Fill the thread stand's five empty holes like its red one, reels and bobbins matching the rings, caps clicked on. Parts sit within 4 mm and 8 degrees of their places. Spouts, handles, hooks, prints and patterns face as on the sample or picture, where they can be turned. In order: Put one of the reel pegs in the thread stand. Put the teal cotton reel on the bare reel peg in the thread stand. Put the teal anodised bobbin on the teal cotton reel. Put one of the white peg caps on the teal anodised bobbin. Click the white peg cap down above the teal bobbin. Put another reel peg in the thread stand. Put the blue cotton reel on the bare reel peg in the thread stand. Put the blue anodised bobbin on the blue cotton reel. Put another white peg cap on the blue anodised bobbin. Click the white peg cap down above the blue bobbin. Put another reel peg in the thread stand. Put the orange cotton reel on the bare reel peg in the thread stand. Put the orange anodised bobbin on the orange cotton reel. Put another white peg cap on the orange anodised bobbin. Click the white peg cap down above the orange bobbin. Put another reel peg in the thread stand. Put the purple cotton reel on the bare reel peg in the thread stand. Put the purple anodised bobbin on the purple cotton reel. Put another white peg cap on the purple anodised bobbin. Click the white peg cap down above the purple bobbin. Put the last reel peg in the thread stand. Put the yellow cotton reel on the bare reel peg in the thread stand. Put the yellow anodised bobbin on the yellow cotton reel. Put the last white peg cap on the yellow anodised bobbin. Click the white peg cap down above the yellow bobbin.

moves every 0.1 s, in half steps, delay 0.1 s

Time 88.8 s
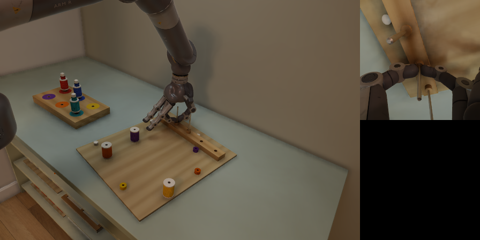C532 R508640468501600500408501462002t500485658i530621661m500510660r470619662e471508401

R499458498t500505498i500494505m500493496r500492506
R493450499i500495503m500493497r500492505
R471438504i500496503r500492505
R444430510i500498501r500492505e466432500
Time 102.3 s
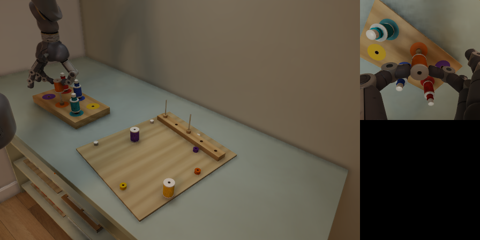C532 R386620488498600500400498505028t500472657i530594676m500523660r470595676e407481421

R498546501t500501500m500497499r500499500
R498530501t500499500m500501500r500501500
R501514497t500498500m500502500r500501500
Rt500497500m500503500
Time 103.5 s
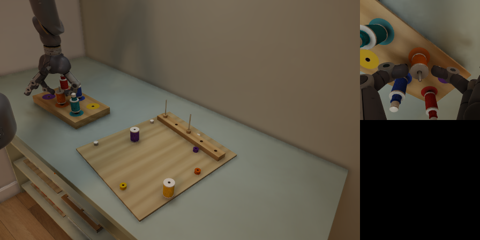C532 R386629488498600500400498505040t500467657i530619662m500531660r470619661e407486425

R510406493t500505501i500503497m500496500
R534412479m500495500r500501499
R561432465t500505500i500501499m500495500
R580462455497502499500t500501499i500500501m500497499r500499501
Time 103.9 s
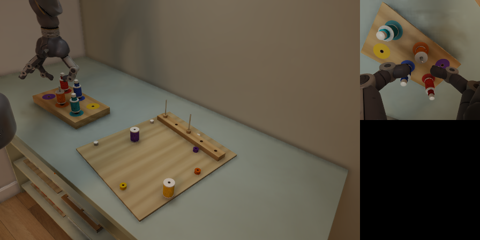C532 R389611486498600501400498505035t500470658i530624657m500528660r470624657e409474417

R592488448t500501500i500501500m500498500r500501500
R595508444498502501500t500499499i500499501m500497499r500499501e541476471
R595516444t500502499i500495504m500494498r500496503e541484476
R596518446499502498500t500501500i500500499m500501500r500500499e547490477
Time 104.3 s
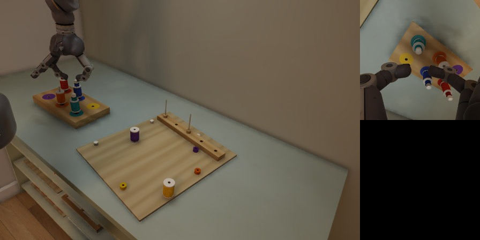C532 R408607475498600500400498506029t500472658i530625657m500525660r470625657e419466408

R596520446i500503497m500502501r500504496e549494476
R595520444499502498500r500503497
R595520444i500506495r500503497
R595520444500504500500i500503497r500503497
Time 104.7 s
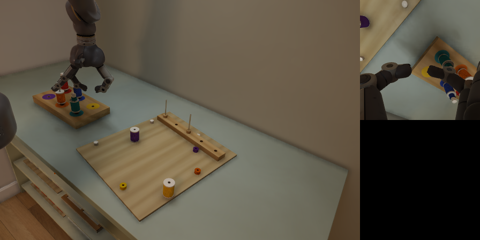C532 R429611463498600500400498507028t500473658i530620662m500524660r470620661e429464403

R595520444i500505496r500503497
R594520447499502498500r500503497
R593520445
R593520445r500505496
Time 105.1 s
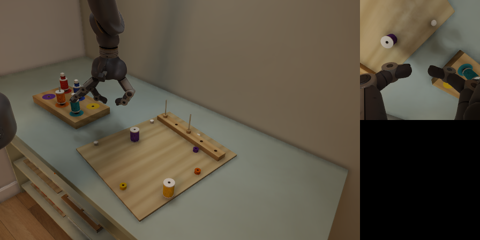C532 R450616451498600500400498509029t500473658i530624658m500525660r470616664e441465397

R595520444499502498500
R595520444r500505496
R594518447502502499500r500505496
R594520447502502499500r500504496
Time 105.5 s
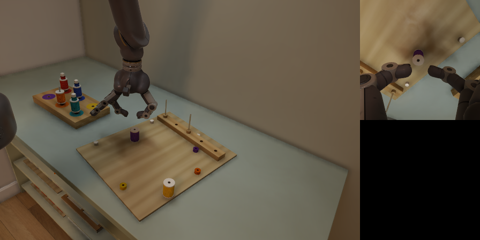C532 R471620438499600499400499510029t500473658i530625657m500525660r470620661e453467390

R595520444499502498500
R595520444499502498500r500504496
R593520445
R595520444499502498500e543526466
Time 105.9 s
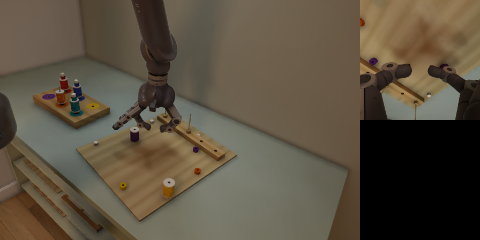C532 R492625426499600500401499511029t500473658i530625657m500525660r470621661e465472381

R595520444499504498500e541528467
R594520447e544532463
R590522447e543536461
R577534454e538542470
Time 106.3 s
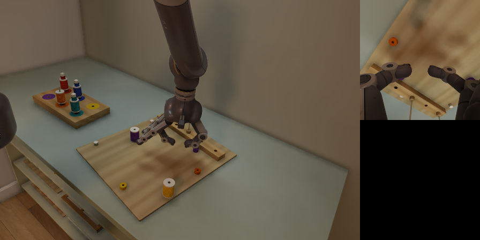C532 R513629414500600499401500513029t500473658i530625657m500525660r470621660e475479373

R561542465
R535540481
R514532492
R501516497
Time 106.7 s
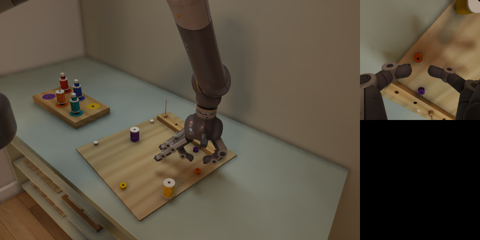C532 R526638406499600499401499513029t500473658i530625657m500525660r470621660e483489368

hold
hold
R500500500
R501504502500502500500
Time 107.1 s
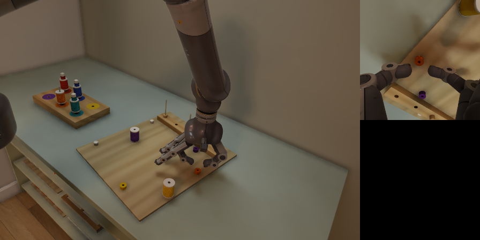C532 R526640406500600499401500513029t500473658i530625657m500525660r470621660e483490368

R501520502
R500538500502500499500t500504500m500496500r500503497
R499544498t500505500m500495500
R500534500m500495500
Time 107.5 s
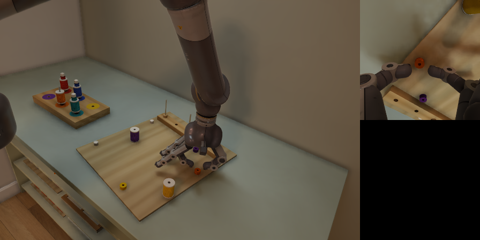C532 R527644406500600500401500514027t500473658i530625657m500524660r470621660e485493369

R498518501t500504500m500495500r500504496
Rt500503500m500495500
Rt500503500m500495500
Rt500500499i500499501m500498499
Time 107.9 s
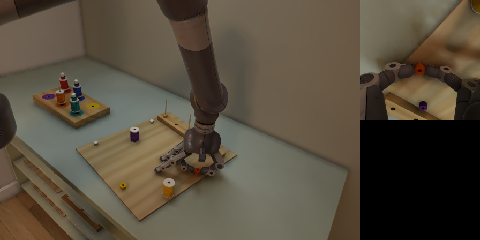C532 R527648406500600500401500513017t500478658i530625657m500519660r470620661e486497370

Rt500502498i500496504m500495497r500501499
Rt500504497i500493506m500491495r500497503
R500500500i500492507r500493505
R498482501t500506498i500490508m500491497r500491507
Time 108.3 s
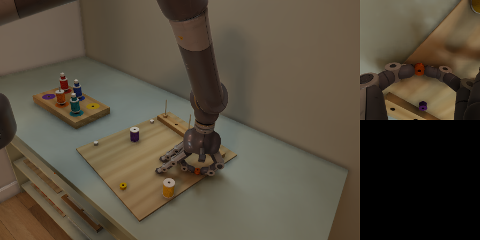C532 R526649406500600500401500513015t500478657i530620661m500517659r470620661e486497369

R493464504i500491507
R470446516i500493505r500492505
R445438532m500491496r500494504
R424448545
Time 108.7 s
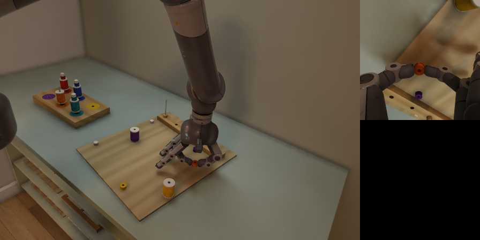C532 R522640409500600501401500514015t500479657i530610669m500517660r470609669e483490369

R412462552i500498501r500494504
R409470554i500497502r500495503
R410472553
R408474552i500496502r500499500
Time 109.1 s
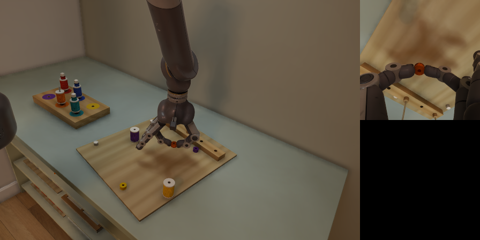C532 R503631420501600500401501514015t500479657i530607671m500517660r470603673e473479377

R408474552i500498501r500499500
R410472553
R410472553i500497501r500496502e443472537
R409472551e442476536
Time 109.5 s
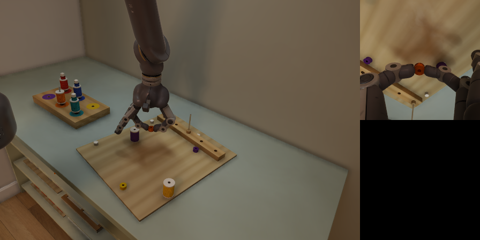C532 R483625432501600500401501514015t500479657i530604672m500517660r470602673e461472386

R409472554e445478532
R409472554i500495502m500491495r500497501e445480529
R410474553e446484527
R410474553i500495502r500498501e446486522
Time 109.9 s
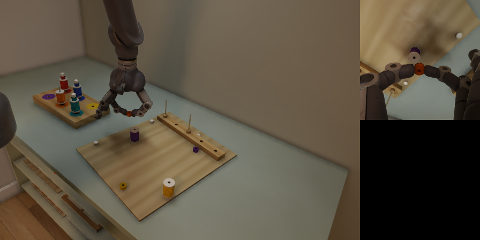C532 R463619444501600500401501514015t500479657i530599674m500517660r470597675e448466394

R408472552r500498501e446488522
R410472553e448488521
R410472553e448492521
R410474553e450494520
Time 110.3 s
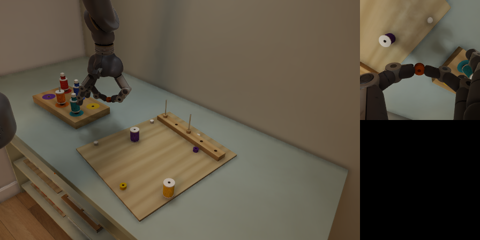C532 R443613455501600500401501514015t500479657i530596676m500517660r470595676e435463399

R409472554e451496519
R409472554e453500518
R409472551499500503500e453502518
R410474553e453506518
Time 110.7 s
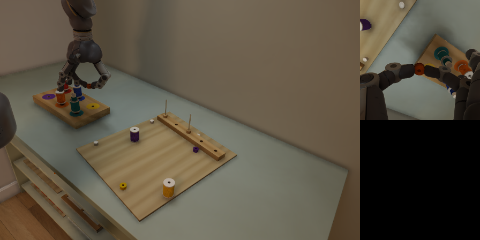C532 R423607467500600500401500514015t500479657i530595676m500517660r470595676e424462403

R410476553e454508520
R409482554e456514524
R409494554e457522530
R411516550e456536537
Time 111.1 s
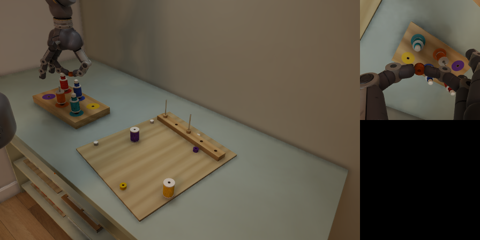C532 R403602479500600499401500514015t500479657i530595676m500517660r470595676e414464408

R421536547e459546542
R441556534e468550542
R466564521e480548535
R486554508e491536525
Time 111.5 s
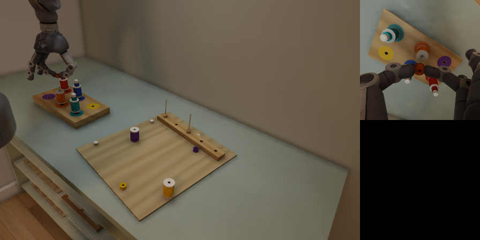C532 R387612488500600499401500514015t500479657i530595676m500517660r470595676e405474417

R496536502e499522514
R500518500e501510506
Re503502501
hold
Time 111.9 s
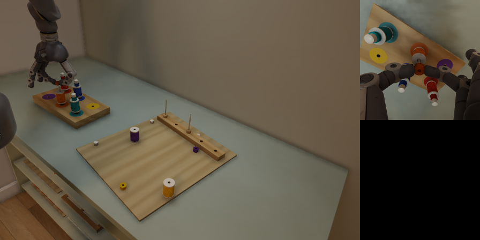C532 R386619489500600499401500514015t500479657i530595676m500517660r470595676e403480421

R502498499
hold
hold
R502508499501500497500
R503518501
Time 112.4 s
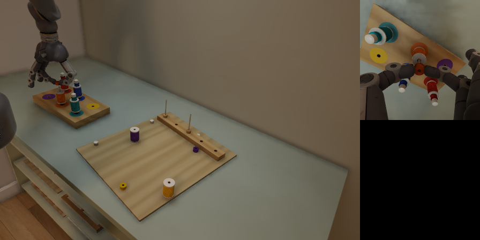C532 R386618489499600500401499514015t500479657i530595676m500517660r470595676e404479421

R500522500
R501524502t500504498m500493497
R500524500t500501499m500497499
R499524498t500499500m500501500
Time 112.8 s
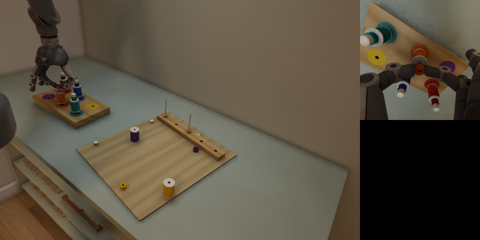C532 R386623489501600500401501514015t500479657i530595676m500517660r470595676e403482423

R499516498t500498500m500502500
Rt500497500m500503500
Rt500496500m500504500
hold
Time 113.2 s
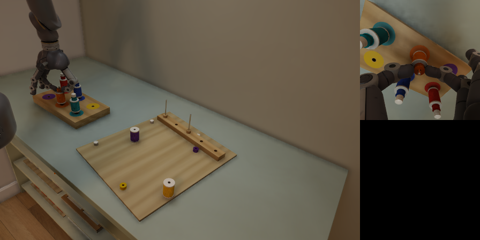C532 R386626489501600500401501514019t500477658i530595676m500519660r470595676e403484424

hold
R500482500
R502460499t500501500
R508438494t500501500i500513493m500501500r500513493
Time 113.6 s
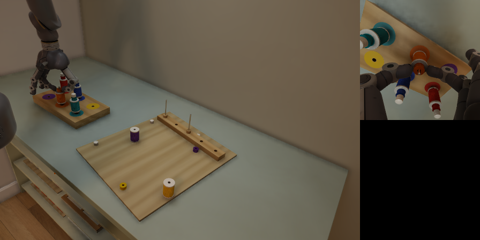C532 R386625489501600500401501514025t500474657i530595676m500522660r470595676e403483423

R517432482i500517491r500517491
R537452460i500517490r500517490
R555480441i500515490r500515490
R565508431i500513490r500511491
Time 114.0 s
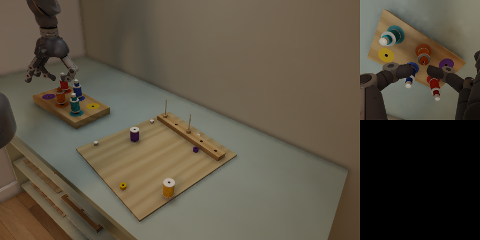C532 R390612484501600501401501514025t500475657i530611668m500523660r470610668e406473416

R568524427r500510492
R568532425i500505495
R568532425r500504497
R568532425i500502499
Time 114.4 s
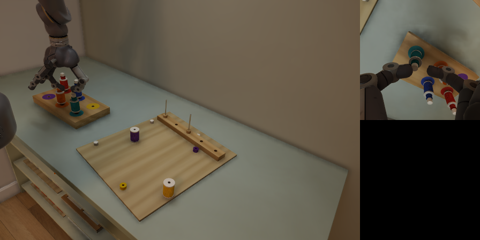C532 R405616468501600500401500514025t500475657i530623658m500523660r470623658e414467411

R569532426
R568532427498498501500r500501499
R567532426
R568534425500500500500r500502498
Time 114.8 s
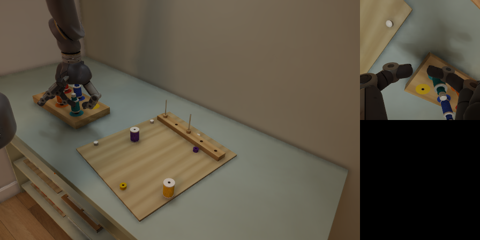C532 R420624452500600500401500513025t500475657i530625657m500523660r470623658e423466407

R566538428
R553544442
R539548459
R522542477
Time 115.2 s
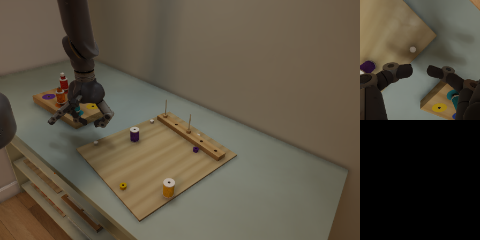C532 R433632437500600500401500513025t500475657i530625657m500523660r470623659e432469406

R508530489r500503497
R501516497
hold
hold
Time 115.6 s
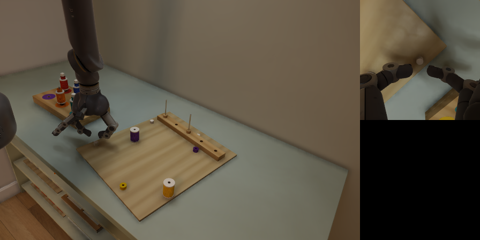C532 R436639433500600500401500513025t500475657i530625657m500523660r470623659e434474410

hold
hold
R498520501
R498540501t500504500m500496500r500502498
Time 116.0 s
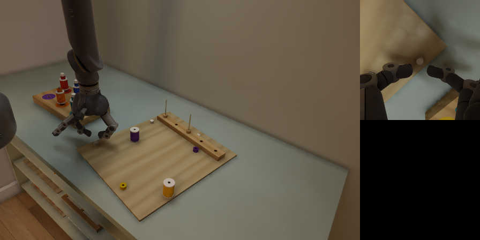C532 R436640434500600500401500513025t500475657i530625657m500523660r470622659e434474410

R500544500t500505500m500495500
R500534500
R500518500t500504500m500495500
Rm500495500
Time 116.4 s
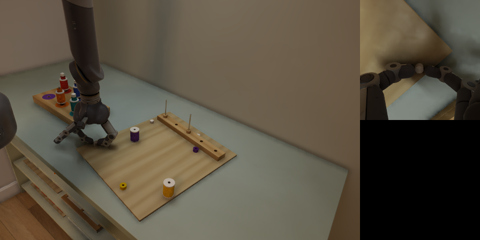C532 R436648433500600500401500513016t500479657i530625657m500518660r470621660e433481415

Rt500503500m500495500
Rt500500499i500499501m500498498
Rt500503497i500496504m500493495r500499500
Rt500507495i500493506m500487492r500496503
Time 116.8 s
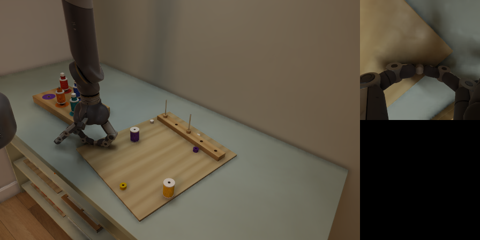C532 R436648434500600500401500513013t500480658i530624657m500516660r470621660e433482416

R500498500t500508496i500491507r500493505
R500482500t500509496i500490507m500487494r500494504
R497462504i500494505r500497502
R487436514i500498502r500499500
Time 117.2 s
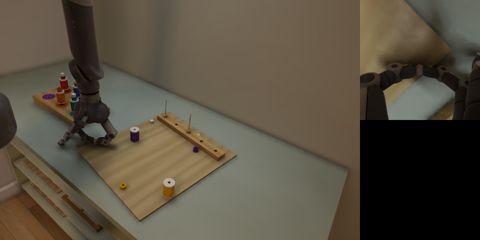C532 R436645434500600500401500513010t500481657i530609669m500514659r470608670e433480415

R475420525m500486493
R461420541
R448432555e467460477
R440444566e461476491
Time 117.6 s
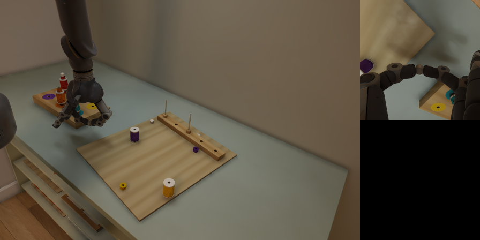C532 R430629441500600501401500513010t500481657i530607671m500514659r470603674e430468407

R435456569i500501499r500505497e461488503
R432464573e463496511
R433466574e464502513
R432468573e463506515
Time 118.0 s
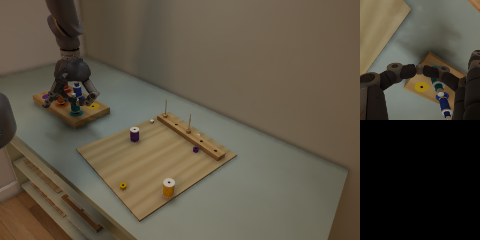C532 R415619457500600500401500513010t500481657i530604673m500514659r470606672e421465407

R432470573e464510517
R431468574501500502500e465512519
R432470573
R433478574
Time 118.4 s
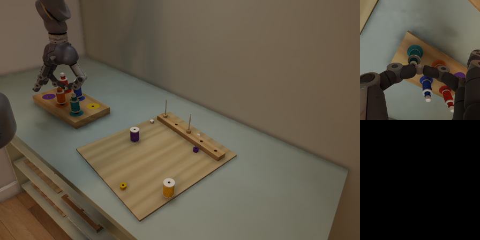C532 R400612473500600500401500513010t500481657i530603673m500514659r470607671e413467410

R436490571
R447514558
R463536540
R482540521
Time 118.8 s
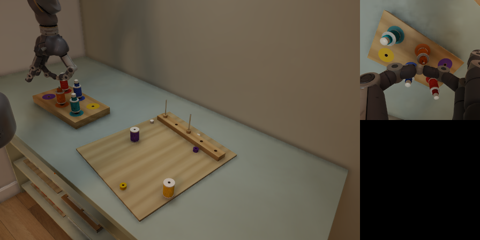C532 R387613487500600500401500513010t500481657i530603673m500514659r470607671e406474417

R495530507
R500516500
hold
hold
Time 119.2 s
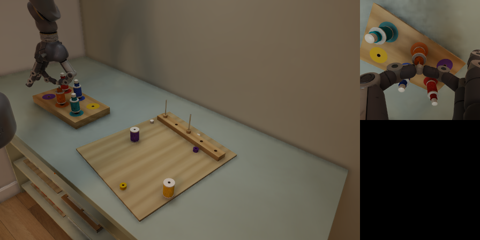C532 R386618489500600500401500513010t500481657i530603673m500514659r470607671e404479421

R502508499
R502518499t500506497i500503498m500489495
R500520500t500502499i500501499m500496498
R497516499t500499500i500501500m500501500
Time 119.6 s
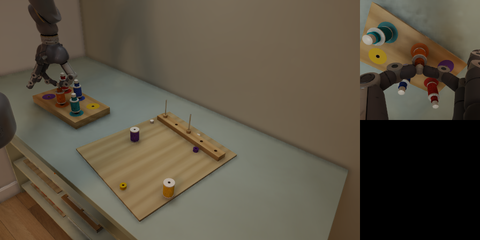C532 R386621489500600500401500513010t500481657i530603673m500515659r470607671e404480422

R499508498t500498500m500502500
Rt500497500m500503500
Rt500496500m500504500
Rt500496500i500502499m500504500r500502499
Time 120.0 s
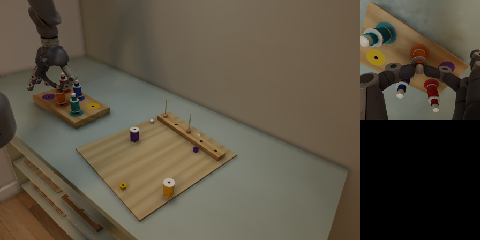C532 R386622488500600500401500513016t500479657i530603673m500517660r470607671e404482422

Rt500498500i500510494r500508494
R500498500i500512491m500502500r500512491
R500488500t500500501i500512491r500513490
R500478500t500505501i500514488m500496500r500511491
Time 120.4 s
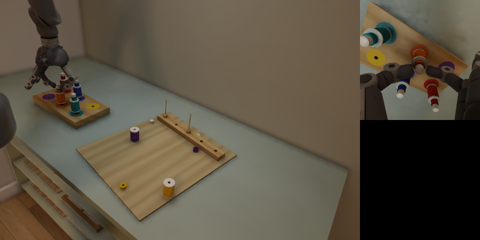C532 R386622488500600500401500513022t500476657i530611668m500521660r470616665e404482422

R500478500i500513489r500507494
R500486500499500498500t500505500m500495500
R501494502t500504500m500495500
Rt500503500m500495500
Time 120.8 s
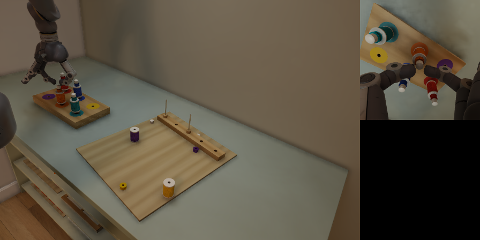C532 R386618489500600500401500513013t500481658i530620661m500517660r470624657e404479421

Rt500503500m500495500
Rt500504500m500495500
R499502498t500504500m500495500
R499506498t500504500m500495500
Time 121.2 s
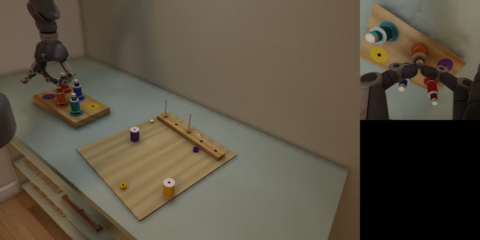C532 R386618489500600500401500513003t500484658i530621661m500511660r470625657e404479421

R500512500t500504500
R502516499t500505500
R501520497
R501528497t500499500m500500501
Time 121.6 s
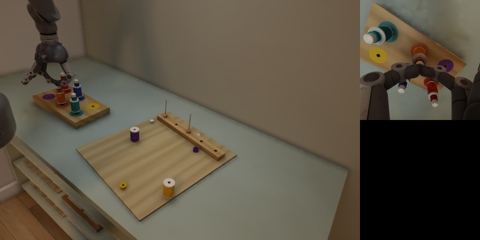C532 R386619489500600501401500513000t500489657i530621661m500508659r470625657e404480421

R501534497t500499500i500503497m500496499r500499501
R501540497t500501500i500499501m500493498r500495504
Rt500504500i500495504m500491498r500491508
Ri500493505
